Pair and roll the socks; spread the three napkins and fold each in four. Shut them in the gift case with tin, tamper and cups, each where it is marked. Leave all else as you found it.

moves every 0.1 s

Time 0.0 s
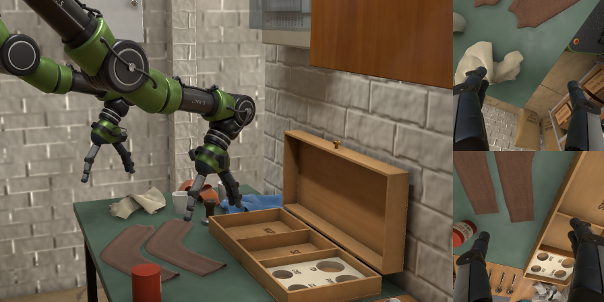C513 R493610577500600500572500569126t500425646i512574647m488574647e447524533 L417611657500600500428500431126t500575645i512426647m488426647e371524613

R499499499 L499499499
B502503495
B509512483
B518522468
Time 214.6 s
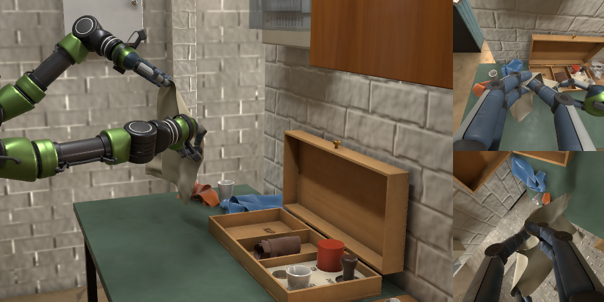C513 R482580613528543586427567490000t500497646i512504647m488505647e383562515 L461545640581556517520501402000t500504645i512497647m488498647e346562621

R503492484492502492500 L502507499520512503500
R503491484492502493500 L503507498521512503500
R504490484492502493500 L503507498521512503500
R504489484492502493500 L503507498520513503500
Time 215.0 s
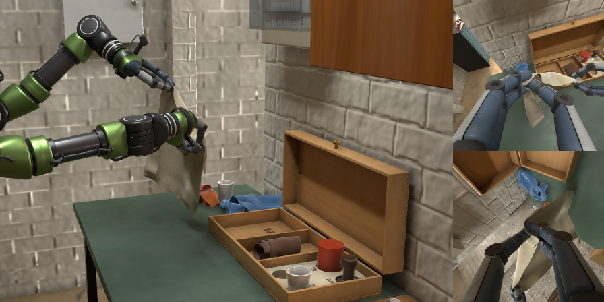C513 R484577608534549581433572485000t500497646i512504647m488505647e381562514 L462547640582554519506525403000t500504645i512497647m488498647e348562622

R503489484492502492500 L503507498520513503500
R502489484492502492500 L503507498520513502500
R502489485492502493500 L503507498521512502500
R502489485492502493500 L502507498521512502500
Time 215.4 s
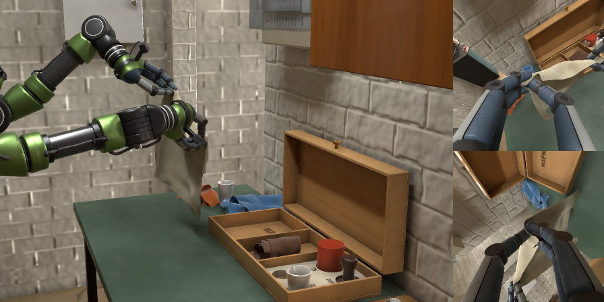C513 R485574603540553575439576479000t500497646i512504647m488505647e378561512 L464550639584551519491548413000t500504645i512497647m488498647e351562623

R502489486492502493500 L502507498520512503500
R502489486492502494500 L502507499520513503500
R502488487492502495500 L503507499519514503500
R502488488492502495500 L503507499519514502500
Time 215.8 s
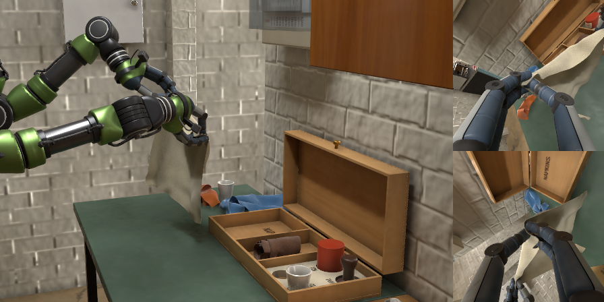C513 R486571598545557569443578473000t500497646i512504647m488505647e377561512 L465553639585550518477566428000t500504645i512497647m488498647e352562623

R502488488493502495500 L503506499519514502500
R501487488493502495500 L502506499520513502500
R500487488492502496500 L502506499520513503500
R500486488492503496500 L502507499520514503500
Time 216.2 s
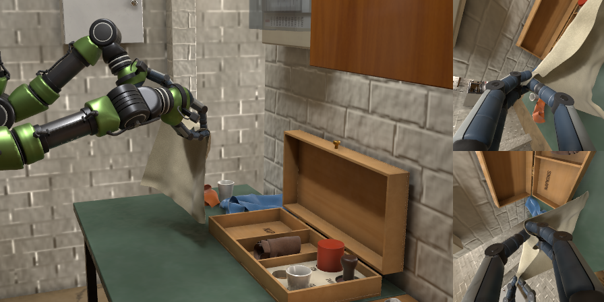C513 R487567594550560562447578467000t500497646i512504647m488505647e376561511 L466555639586548515465579450000t500504645i512497647m488498647e354562623

R501486488492503496500 L503507500520514503500
R501486489492503496500 L503506500519514502500
R501485489492502495500 L503506500519514502500
R500485489492502495500 L503506500519513503500
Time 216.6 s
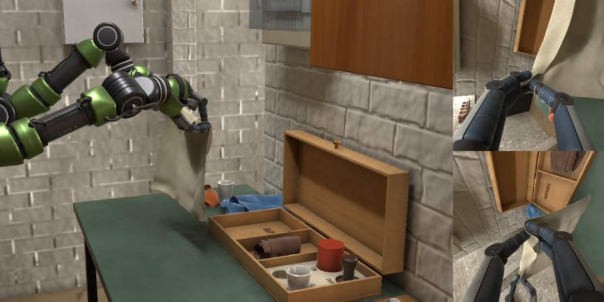C513 R488562590555563555450577462000t500497646i512504647m488505647e375561511 L468557639587547511457587476000t500504645i512497647m488499647e355562623

R500487490493502496500 L502505499518512502500
R499489492495502497500 L501504499514510502500
R499492495497501498500 L500502499510506501500
L500501500
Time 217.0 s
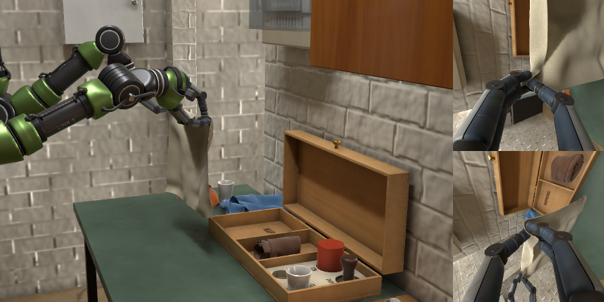C513 R488559587558564550451577458000t500497646i512504647m488505647e375561511 L468559638588547510453588494000t500504645i512497647m488499647e355562623

L500500500502501500500
hold
hold
hold
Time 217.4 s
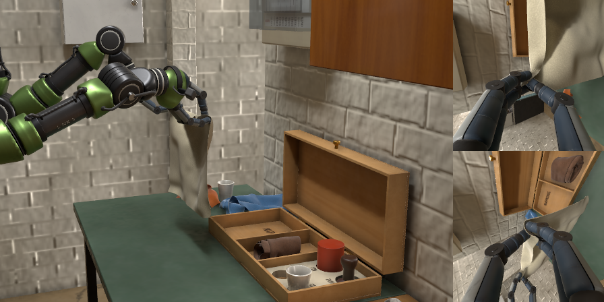C513 R488558587558564550451577458000t500497646i512504647m488505647e375561511 L468559639588547510453588495000t500504645i512497647m488499647e355562623

hold
hold
hold
hold
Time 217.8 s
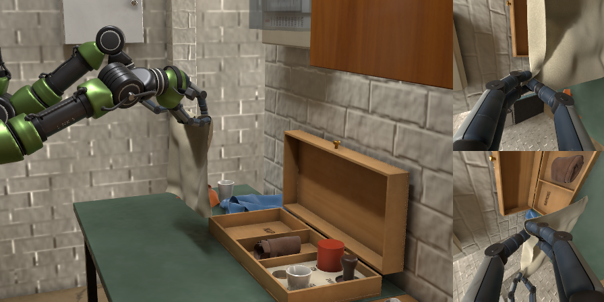C513 R488558587558564550451577458000t500497646i512504647m488505647e375561511 L468559639588547510453588495000t500504645i512497647m488499647e355562623

hold
hold
hold
hold
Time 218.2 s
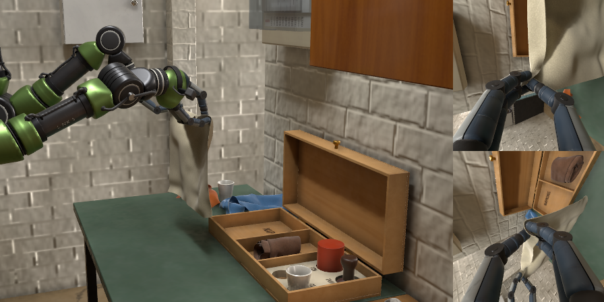C513 R488558587558564550451577458000t500497646i512504647m488505647e375561511 L468559639588547510453588495000t500504645i512497647m488499647e355562623

hold
hold
hold
hold
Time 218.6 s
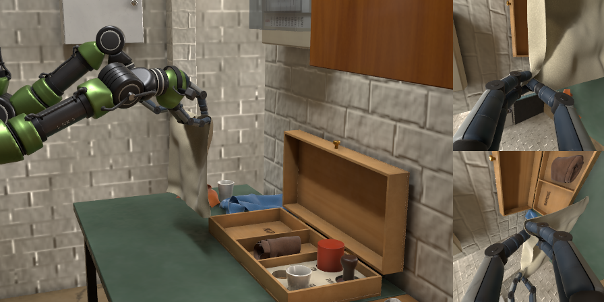C513 R488558587558564550451577458000t500497646i512504647m488505647e375561511 L468559639588547510453588495000t500504645i512497647m488499647e355562623

R503503501 L502503501
R507508503 L507508502
R512515505 L512515504
R516520507 L516520506
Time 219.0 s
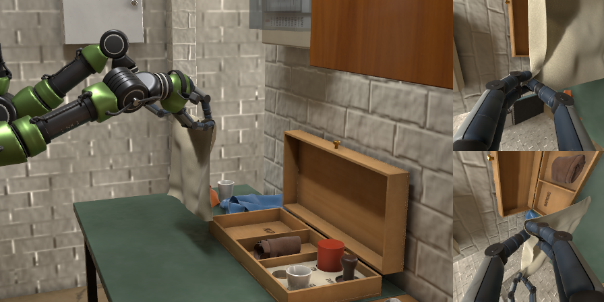C513 R491562589558564550451577458000t500497646i512504647m488505647e376561512 L471562639588547510453588495000t500504645i512497647m488499647e356562623

R517525507 L517524507
R516527506 L516527506
R513528505 L513529505
R511530504 L510530504
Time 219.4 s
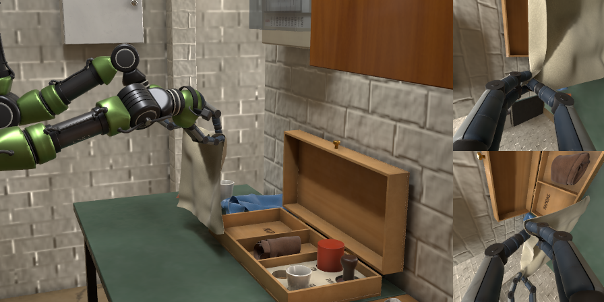C513 R497571591558564550451577458000t500497646i512504647m488505647e380562514 L477571642588547510453588495000t500504645i512497647m488499647e357562624

R507531503 L507531503
R504532501 L503532501
R496530498499500501500 L495530498500500501500
R488527495498499502500 L487527495500500503500
